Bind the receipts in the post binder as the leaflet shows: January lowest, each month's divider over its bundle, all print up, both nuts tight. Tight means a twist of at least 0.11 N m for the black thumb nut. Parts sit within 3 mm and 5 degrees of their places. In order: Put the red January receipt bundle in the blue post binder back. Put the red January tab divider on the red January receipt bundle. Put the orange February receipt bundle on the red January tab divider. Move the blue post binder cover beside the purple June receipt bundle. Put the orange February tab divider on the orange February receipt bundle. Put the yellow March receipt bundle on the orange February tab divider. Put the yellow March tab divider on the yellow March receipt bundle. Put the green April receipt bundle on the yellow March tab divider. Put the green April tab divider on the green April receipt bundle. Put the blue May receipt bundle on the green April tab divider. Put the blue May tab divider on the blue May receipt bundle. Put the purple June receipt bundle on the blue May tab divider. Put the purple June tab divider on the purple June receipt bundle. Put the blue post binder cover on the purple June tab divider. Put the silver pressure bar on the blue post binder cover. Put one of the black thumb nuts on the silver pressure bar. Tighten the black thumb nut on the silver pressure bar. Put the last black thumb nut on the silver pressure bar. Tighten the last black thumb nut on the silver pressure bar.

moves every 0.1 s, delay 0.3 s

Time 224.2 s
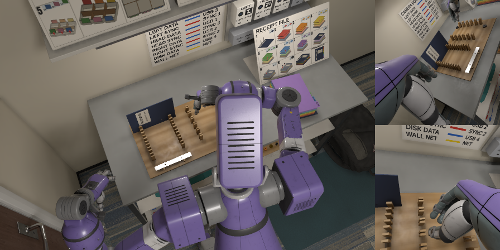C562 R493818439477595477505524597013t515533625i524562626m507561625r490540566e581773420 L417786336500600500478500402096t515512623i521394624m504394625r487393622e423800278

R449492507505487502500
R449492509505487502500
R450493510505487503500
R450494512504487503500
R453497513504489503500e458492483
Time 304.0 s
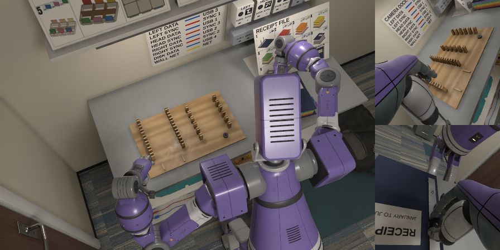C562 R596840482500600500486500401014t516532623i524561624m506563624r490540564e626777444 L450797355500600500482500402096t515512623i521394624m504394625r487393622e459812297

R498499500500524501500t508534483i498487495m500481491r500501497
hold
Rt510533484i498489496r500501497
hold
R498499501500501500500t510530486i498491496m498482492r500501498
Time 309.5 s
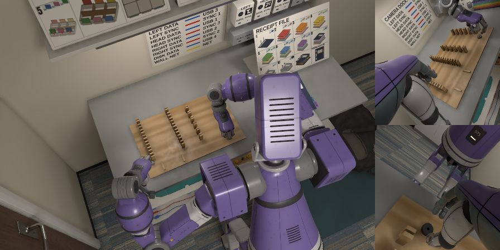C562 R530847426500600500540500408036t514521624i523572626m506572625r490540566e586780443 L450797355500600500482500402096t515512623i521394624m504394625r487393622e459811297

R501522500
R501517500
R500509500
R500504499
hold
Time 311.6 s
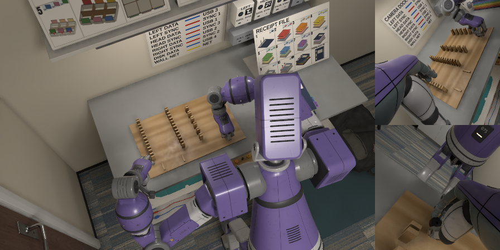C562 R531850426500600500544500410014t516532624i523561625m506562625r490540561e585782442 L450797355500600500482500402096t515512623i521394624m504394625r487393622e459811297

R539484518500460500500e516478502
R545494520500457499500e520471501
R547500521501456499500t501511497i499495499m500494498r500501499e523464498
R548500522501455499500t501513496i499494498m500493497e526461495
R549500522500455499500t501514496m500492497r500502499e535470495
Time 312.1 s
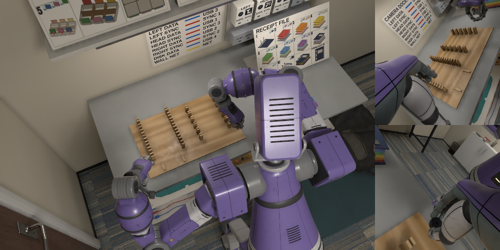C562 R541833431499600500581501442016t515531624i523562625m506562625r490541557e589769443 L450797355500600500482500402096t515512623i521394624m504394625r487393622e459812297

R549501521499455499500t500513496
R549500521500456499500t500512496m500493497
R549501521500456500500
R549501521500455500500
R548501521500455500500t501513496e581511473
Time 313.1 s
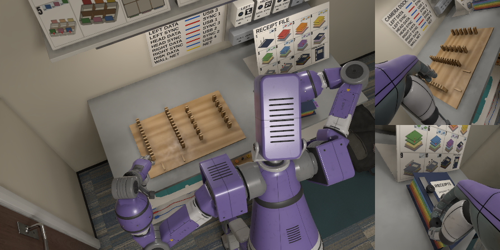C562 R589832457499600499552501585014t515532624i523561625m506562625r490544555e647758434 L450797355500600500482500402096t515512623i521394624m504394625r487393622e459811297

hold
R501501500501500500500
Rt500509498i499496499m500494498
hold
hold
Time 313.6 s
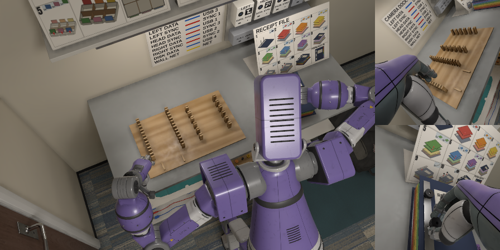C562 R600835462500600500517500599014t515532624i523561625m506562625r490544555e668770419 L450797355500600500482500402096t515512623i521394624m504394625r487393622e459811297

R499503501
R499506501t500508498i500497499m500495498
R500508501
R500506500t500507498
R500503500t500506498i499498499m501496498
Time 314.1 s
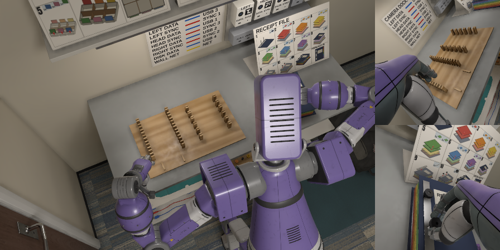C562 R600835462500600500518500598015t515531624i523561625m506562625r490544555e667770419 L450797355500600500482500402096t515512623i521394624m504394625r487393622e459811297

hold
Rr500499501
Rt500510497i499497499m500495498
R500501500t501515496i499494499m499492497
R500502500t502521493i499491498m499489496
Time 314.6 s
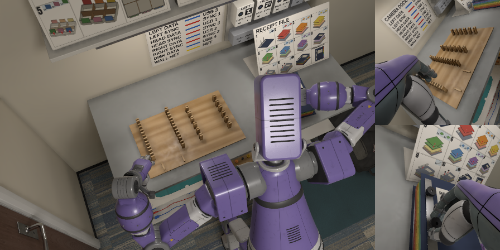C562 R600838462500600500518500598016t515531624i523561625m506562625r490544555e667771419 L450797355500600500482500402096t515512623i521394624m504394625r487393622e459811297

R500503500500502500500t502521492i499490497m499488495
R500503500500511500500t501520493
R500501501500524500500t501517494i498491497m500490495r500501499
R500501501499538500500t501516495i498493498m500491496
R500501501499548500500t501518494e462494535
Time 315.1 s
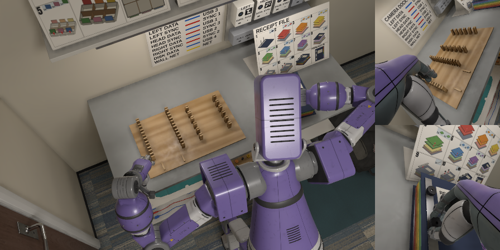C562 R600839462500600500519500598014t515532624i524561625m506562625r490543556e667771420 L450797355500600500482500402096t515512623i521394624m504394625r487393622e459811297

R500501500500553500500
R500501500500554499500t502520493i498492497m500490496e463499528
R500501500499554499500t502519494m500491496e466495522 Le500500499
R500501500499553500500e470490516 Le500499499
R500501500500553500500t502517495i499493498e477491511
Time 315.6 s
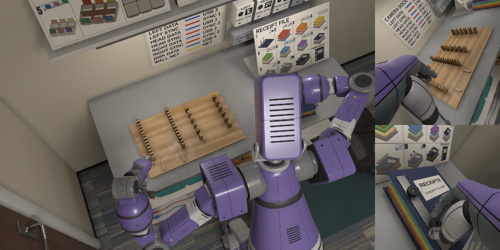C562 R600839463499600500577500563014t514532624i524560625m506561624r490544555e651769433 L450797355500600500482500402096t515512623i521394624m504394625r487393622e459811297

R500501501500554500500
R500501501500553500500
R500501500500553500500
R500501500500552500500t502515495m500491497e504508499
R501501500500553501500
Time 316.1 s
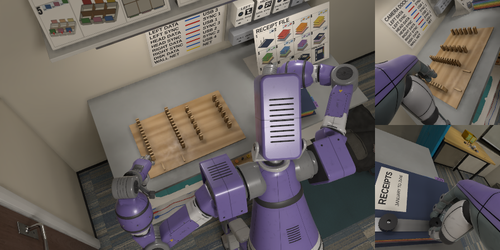C562 R600839463500600500595500470014t515532624i524561625m506561625r490544555e637766440 L450797355500600500482500402096t515512623i521394624m504394625r487393622e459811297

R501501500500554501500t501514495m500492497
R501501500500554501500t501514496i498493498e520503490
R500501500500553500500t501513496
R500501500500554500500
R501501500501554501500t501514496m500493497
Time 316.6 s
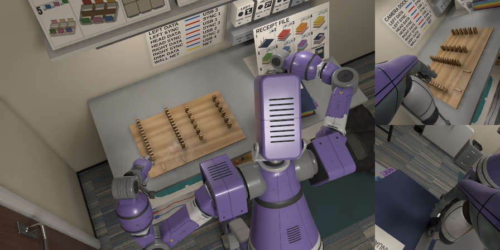C562 R600839463500600500527500404014t515532624i524561625m506561625r490544555e640771439 L450797355500600500482500402096t515512623i521394624m504394625r487393622e459811297

R501501500501554501500
R501501500500552500500
R501501500500553500500
R501501500501553500500
R500501500501549501500
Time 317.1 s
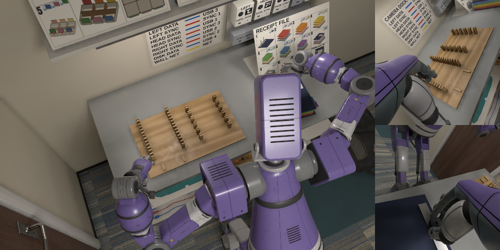C562 R600839463500600500435500424014t515532624i524561625m506561625r490544555e657772429 L450797355500600500482500402096t515512623i521394624m504394625r487393622e459811297

R500500500501532501500
R500500500501512501500
Rt501511497i499495498m500494498
Rt500509498i499496499m500496499
R500501500t500507498i499497499
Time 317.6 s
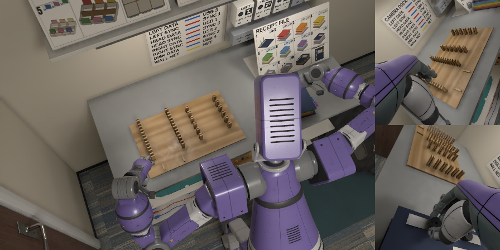C562 R600839463500600500400500499014t515532624i524561625m507561625r490544555e672775413 L450797354500600500482500402096t515512623i521394624m504394625r487393622e459811297

R500501500500496500500t500503499i500499499m500499499
R500501500500489500500t500500499i500501500m500500499
R500501500500472499500t500499500i500501500m500501500
R500501500500455499500t500498500i500502500m500502500e475494535
R500501500500446500500t500497500i500502500m500502500
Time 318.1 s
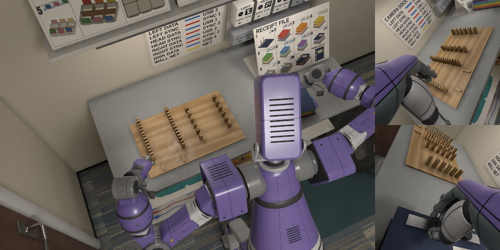C562 R600839463500600500400500496016t515531624i524562625m507562625r490544555e672775413 L450797355500600500482500402096t515512623i521394624m504394625r487393622e459811297

R500500500500446500500t500496500i500504500m500504500
R500500500500444500500m500504500
R499500500500444499500m500502500r500499502e462497532
R499500500500445499500i500501500m500501500r500499505
R500499501500445499500r500499505
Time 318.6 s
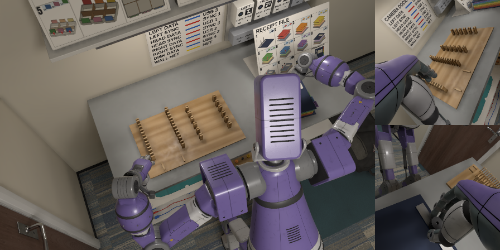C562 R601839463499600500437500422023t515527624i524566625m506566625r490544555e659773427 L450797355500600500482500402096t515512623i521394624m504394625r487393622e459811297

R500500500501446499500r500499505e474493515
R500501500501445499500r500499505
R500500500501443499500r500499504
R499500501500444499500r500499503e488486505
R499500501501444500500r500499502e491482502
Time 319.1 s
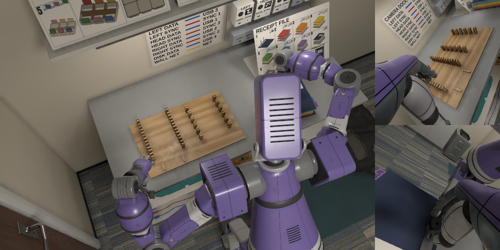C562 R600839462499600500532500405026t515526624i524567625m506567625r490542562e642772439 L450797355500600500482500402096t515512623i521394624m504394625r487393622e459811297

R500500500501446500500
R500500499500445500500
R500499500500445500500e512491492
R500500500500445500500
R500500500500446500500
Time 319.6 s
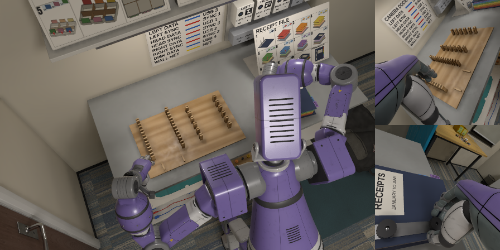C562 R600839463500600500598500478026t515526624i524567625m506567625r490540566e637765440 L450797355500600500482500402096t515512623i521394624m504394625r487393622e459811297

R500500500500446500500
R500500499500445500500e544514470
R500500499500445501500e548523461
R501501500501449501500e547525456
R501500501501467500500
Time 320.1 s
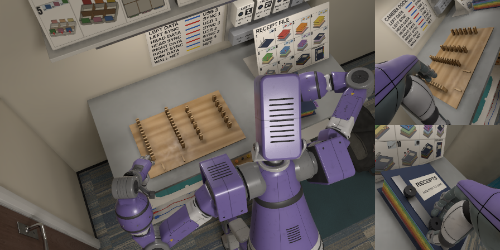C562 R600839463500600500570500572026t515526624i524567625m506567625r490540566e649763433 L450797355500600500482500402096t515512623i521394624m504394625r487393622e459811297

R501499501501488500500
hold
hold
hold
hold
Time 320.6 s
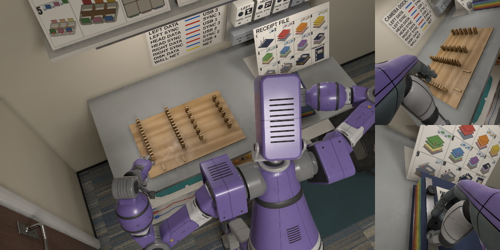C562 R600839463501600500517499599026t515526624i524567625m506567625r490540566e667771420 L450797355500600500482500402096t515512623i521394624m504394625r487393622e459811297

R501501500
hold
hold
hold
Rt500504500i500495500m500496500
hold
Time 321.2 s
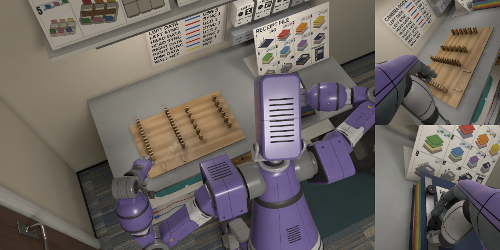C562 R601839463500600500518500598026t515526624i524567625m506567625r490540566e667772419 L450797355500600500482500402096t515512623i521394624m504394625r487393622e459811297

Rt500504500
Rt500499500i499499500
Rt501511497i499495498m500496498r500500499
Rt502523492i498489496m499491496r500500497
Rt501519494i499491497m499493497
Rt501518494r500500497
R500500501500512500500t501522492i498490496m500492497r500500497
R501500501499534500500t502525490i498488496m500491496
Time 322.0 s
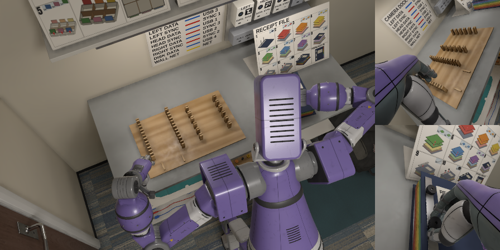C562 R601839463500600500518500598016t516531624i524561625m506561624r490540565e667772419 L450797355500600500482500402096t515512623i521394624m504394625r487393622e459811297

R500500501499551500500t503529488i497486495m500490495r500500497
R501500501500556500500t504531486i497485494m500489495r500501497
R501500500500556499500t506534484i497484494m500488494e461499531
R501500500500556499500t506532486i497486495m500489495r500501497e463492526
R501500500500557499500t506529488i497487495m499490496r500501498e465486520 Le500499500
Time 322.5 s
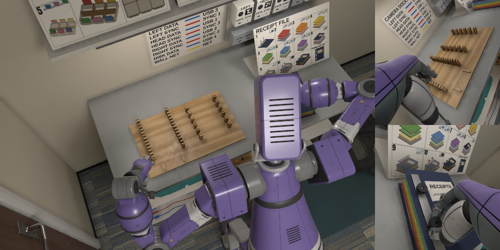C562 R600840462499600499557501582013t514532623i524560624m506560623r490541560e658770428 L450797355500600500482500402096t515512623i521394624m504394625r487393622e459811297

R502500500499557499500t506526489i497489495m499491496
R502500500499557499500t506523491i498490496m500493497r500501499e481495509 Le500501500
R502500500499558500500t506521493i499491497m501494498e486495506
R501500500500556500500t506520493i499492497m501495498
R501500500500557500500
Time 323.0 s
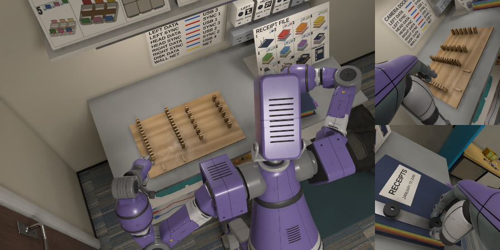C562 R600839463499600500600501495013t513532623i523560624m505560623r490542556e640767439 L450797355500600500482500402096t515512623i521394624m504394625r487393622e459811297

R502500500499558500500t506518493i498492497
R502500500499557500500t505519493i498491497
R502500499500556500500t506521492i498490496m499492496
R502500499500557500500t506524491i498488496m499491496
R502500499499558500500t506525490i497487496m499490496
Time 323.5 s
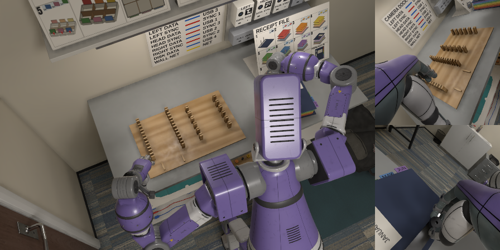C562 R600839463499600500546501411014t514532623i524561624m506561624r490543556e638769440 L450797355500600500482500402096t515512623i521394624m504394625r487393622e459811297

R501500499499557500500t506529488i497485495m500488495
R501500499500557501500t506528489e539501467
R501500499500557501500t506527490m500489496
R501500499500557501500t506524491i497486495m500490496
R501501499500557500500t506521492i497488496m500492497
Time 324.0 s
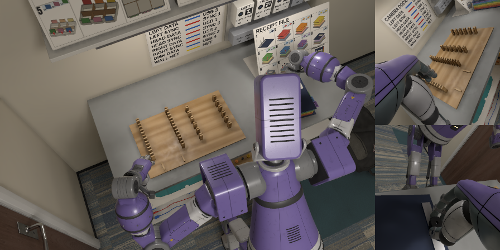C562 R600840463501600500448501415013t514532623i524561625m505560623r490543556e654772432 L450797355500600500482500402096t515512623i521394624m504394625r487393622e459811297

R500500499500544501500t505517494i498490497m501494498
R500500499500522502500t504514495i498491497m501495498
Rt503513496
Rt502511496i498492497m500496498
Rt502510497
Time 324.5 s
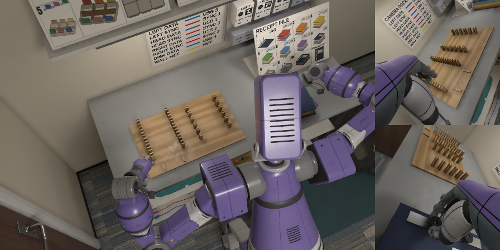C562 R601839463501600500400501495013t516533624i524562625m505560624r490543556e672774414 L450797354500600500482500402096t515512623i521394624m504394625r487393622e459811297

R500500499500498500500t501505499i499496499m500498500
R499500499500494500500t500501500i500500501m501500500
R499501499500481499500t501500500i500501500m500501500
R499501498500463499500t501499500i500502500m500502500e481493529
R500501499499450500500t501499500i500503500m500503500
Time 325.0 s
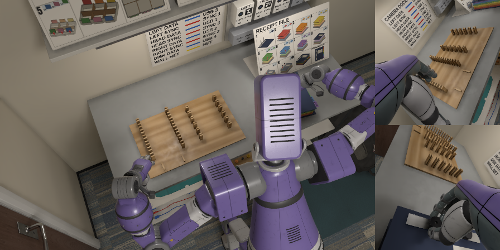C562 R600839463500600500400500498015t515531624i524562625m506561624r490543556e673775413 L450797355500600500482500402096t515512623i521394624m504394625r487393622e459811297

R500500500500445500500t500498500i500503500m500503500
R499500500500445500500t500497500i500503500m500504500
R499500500500445499500t500497499m500502500
R499500500500444499500e462496530
R499500501500445499500t499499500i500501500r500499504
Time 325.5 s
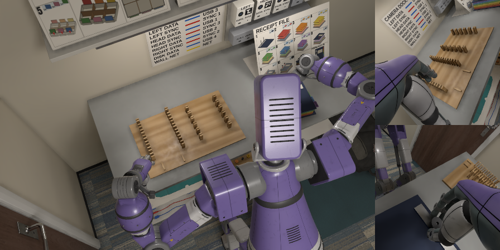C562 R600840462499600500429500430021t516528624i524565626m506564624r490543556e661772426 L450797355500600500482500402096t515512623i521394624m504394625r487393622e459811297

R500499501500444499500i500501500m500501501r500498506
R500500500501444499500r500498506e476494513
R500500500501444500500r500499505
R500500501501445500500r500499504e487492506
R500500501501446499500m501501500
